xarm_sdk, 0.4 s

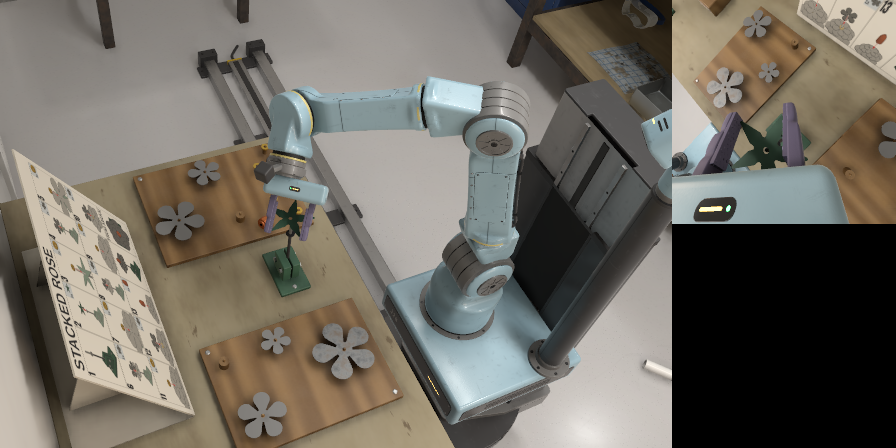R 477 -92 164, 46 62 -64, 80 -60 -1, 49. Camera 799 595 1166, -34 -52 -79, -90 41 11
arm.set_servo_cartesian([477.0, -91.9, 163.8, -179.0, -50.3, 52.4])
arm.set_gripper_position(578)

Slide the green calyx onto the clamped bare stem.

arm.set_servo_cartesian([475.7, -91.8, 158.7, -179.0, -50.3, 52.3])
arm.set_gripper_position(463)
